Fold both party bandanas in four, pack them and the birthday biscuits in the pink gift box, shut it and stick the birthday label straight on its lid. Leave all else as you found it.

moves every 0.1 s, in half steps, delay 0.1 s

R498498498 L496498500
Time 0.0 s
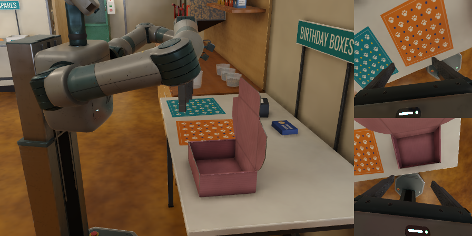C521 R502606544500600500481500402128e493549460 L508636659500600500481500402128e452565723

R498494498 L498492500
R498480498e502484502 L498480500e502476498
R496462498e502466502 L498462498e502456498
R496444498e500448502 L496444498e502442498
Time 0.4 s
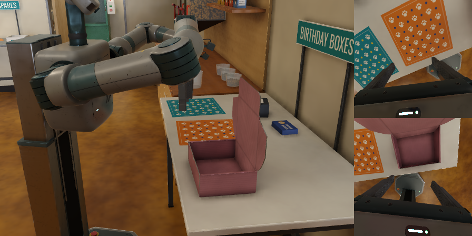C521 R502604544500600500481500402128e493549460 L508634659500600500481500402128e452565723

R496438498e500446502 L496436498e500440498
R498442498e500448502 L496440500e500444498
R498446500e502452502 L496446500e502446498
R498448498e502452502 L496448500e502444498
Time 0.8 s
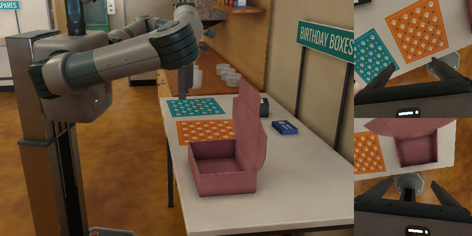C521 R502594544500600500481500402128e492539460 L508624659500600500481500402128e452555723

R498448498e502452502 L498448500e502444498
R496456498e502456500 L498454498e502446498
R496472498e502468500 L496470498e504460500
hold
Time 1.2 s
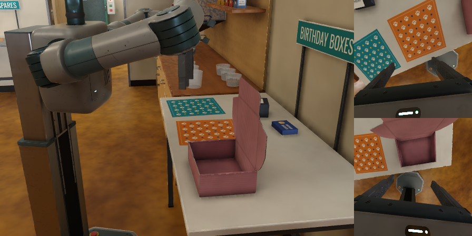C521 R502586544500600500481500402128e493531460 L508616659500600500481500402128e452546723

hold
hold
hold
hold
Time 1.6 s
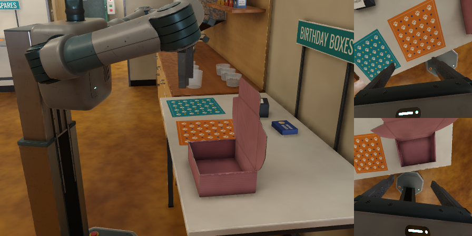C521 R502585544500600500481500402128e493528460 L508616659499600500481500402128e452544723

hold
B500502501
B499507502
B499513503
B498520505
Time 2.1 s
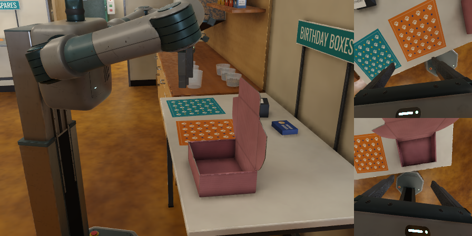C521 R502585545500600500481500402128e493528461 L508615660500600500481500402128e452544724

B497526507
B496533509
B496538510
B495544511
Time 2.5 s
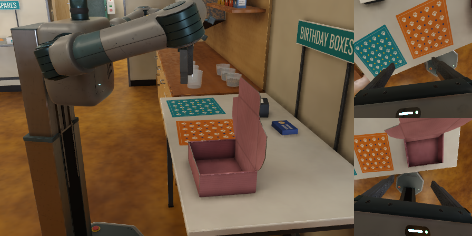C521 R503585559500600500483500401128e496528474 L507615675500600500483500401128e450545735

B494548513
B494553514
B494557516
B493561516
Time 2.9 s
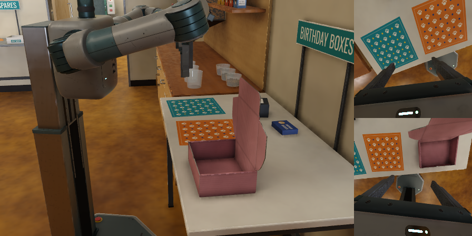C521 R505585588500600500487500401128e502528504 L504615703500600500487500401128e444545764

B492564517
B492566518
B492568519
B492570519
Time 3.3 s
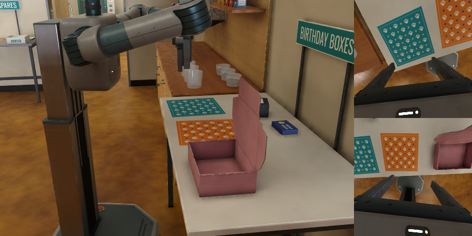C521 R506585617500600500492500400128e506528529 L499615732500600500492500400128e437545786

B492571518
B492571519
B492570519
B492569519
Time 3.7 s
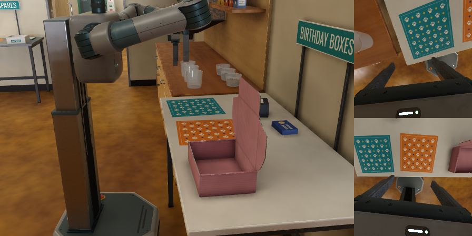C521 R505585653500600500497500400128e510528565 L492615768500600500497500400128e428545818

B492568518
B492566518
B492563517
B493559516
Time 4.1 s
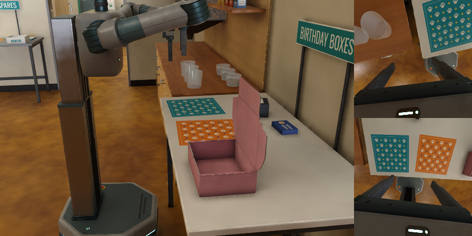C521 R502585687500600500503500400128e512528599 L483615801500600500503500400128e416544848

B493555514
B494551513
B495546512
B496541512
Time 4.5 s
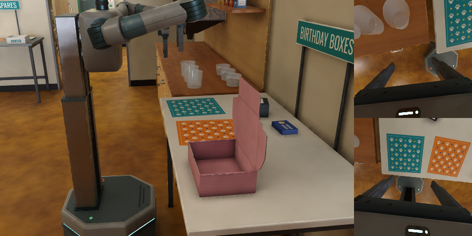C521 R498585714500600500507500400128e511528628 L474615827500600500507500400128e405544872

B496535510
B497530508
B497524506
B498518505
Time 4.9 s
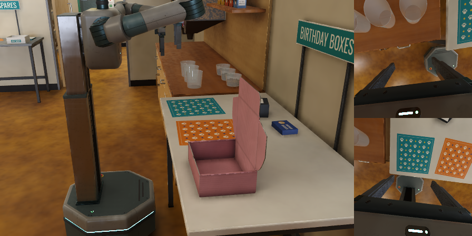C521 R495585731500600500510500400128e511528646 L469615844500600500509500400128e398544887

B499511503
hold
hold
hold
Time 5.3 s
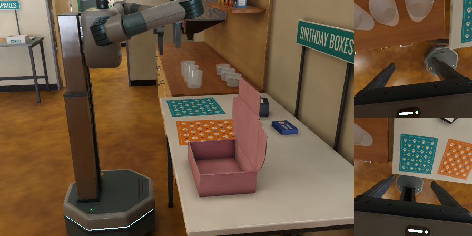C521 R494585736500600500510500401128e511528653 L467615848500600500510500401128e395544893

hold
hold
hold
hold
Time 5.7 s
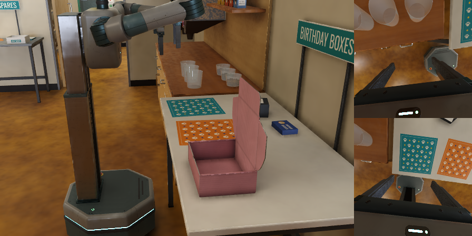C521 R495585736500600500510500401128e511528653 L467615848500600500510500401128e395544893

hold
hold
R498498496
hold
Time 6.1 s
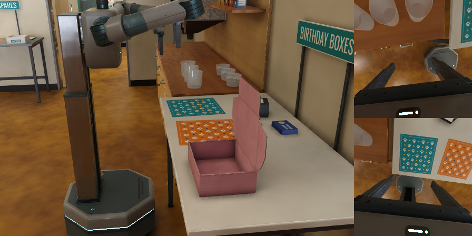C521 R495585736500600500510500401128e511528653 L467615848500600500510500401128e395544893

hold
hold
R496500498
R492500500502502504500
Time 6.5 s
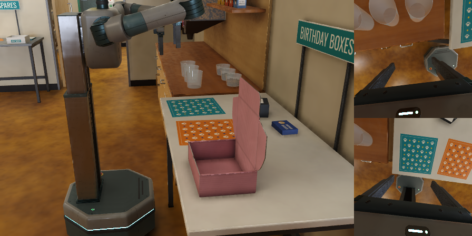C521 R495585736500600500510500401128e511528653 L467615848500600500510500401128e395544893

R482502504504506508500
R474504508506510512500e502508496
R464506513508514516500e502508492
R454508517512518520500e500508490
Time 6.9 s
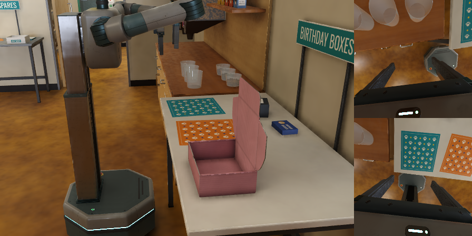C521 R492586737495600502506503400128e511529653 L467615848500600500510500401128e395544893

R444506523512522526500e502512488
R436504527514526532500e502514488
R430498531515532538500e502516488
R425492535515536544500e502518484
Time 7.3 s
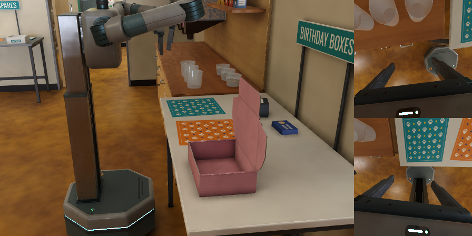C521 R482587742480597512491510401128e511530651 L467615848500600500510500401128e395544893

R421484537513542548500e502522484
R417476543513546554500e502524482
R417466547511550560500e502526478
R421454551509554566500e502530476
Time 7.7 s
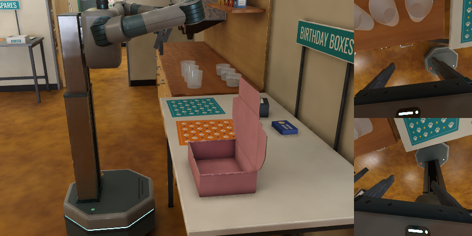C521 R469584749458587527463511408128e511533648 L467615848500600500510500401128e395544893

R429442553505558572500e502534476
R439430557501562578500e502536472
R453422559497564584500e500532474
R471416560491566590500e500534474
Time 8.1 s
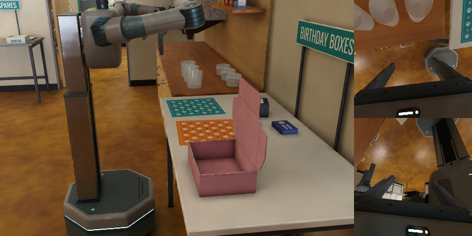C521 R457574759438563547433489427128e511537644 L467615848500600500510500401128e395544893

R491412562487568596500e500536472
R515410564484568602500e500538472
R539414563480570608500e498532474
R563426559476570612500
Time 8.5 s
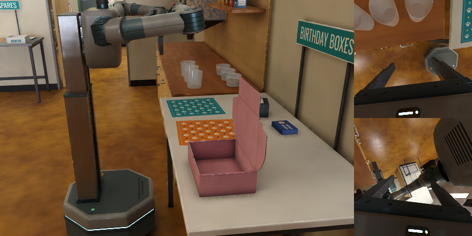C521 R456559770435530570429442460128e511542639 L467615848500600500510500401128e395544893

R587442555472570616500
R609462548470568618500
R625488540470568622500
R636516530468568624500
